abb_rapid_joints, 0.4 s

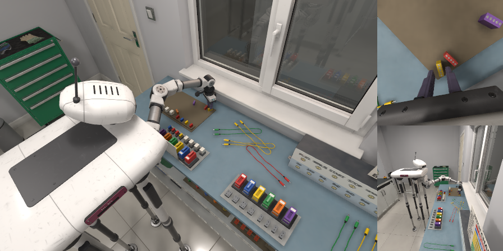R joints -44 102 114 67 68 73 -172, 863 146 50, 1 0 -100, 43 90 0, 26. Torso joints 591. Base. Camera 6 -587 1127, 43 51 -75, 67 -73 -10
MoveAbsJ [-43.6,102.4,114.3,67.2,68.4,72.9,-172.3], vmax, fine, tool0;
g_MoveTo 25.8;
Set_torso [591.2];
Set_base [0.0,0.0,0.0];

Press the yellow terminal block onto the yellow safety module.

MoveAbsJ [-43.1,101.0,115.1,66.7,69.2,71.6,-172.4], vmax, fine, tool0;
Set_base [0.0,0.1,0.0];
